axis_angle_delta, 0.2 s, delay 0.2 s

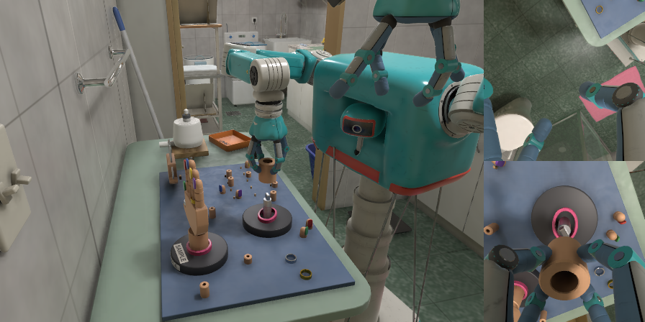R 411 46 178, -1 -1 -100, -6 100 -1, 35, tips 0 -24 123, 25 0 123, 0 24 123, -24 0 123. L 432 407 432, 0 0 -100, 0 -100 0, 41, tips 0 28 123, 93 0 111, 0 -27 123, -94 0 111. Base. Camera 767 699 526, -37 -83 -41, -91 41 -1

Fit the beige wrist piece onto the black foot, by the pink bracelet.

right position: -0.1 -0.2 -1.8; gripper: 2.0; thumb: 0.0 1.7 -0.8; index: -2.4 0.0 -1.2; middle: 0.0 -2.4 -1.3; ring: 2.3 0.0 -1.3
left position: 0.0 0.0 0.0; gripper: 4.1; thumb: 0.0 0.0 0.0; index: 0.3 0.0 -0.3; middle: 0.0 -0.1 0.0; ring: -0.3 0.0 -0.3
base: 0.0 0.0 0.0
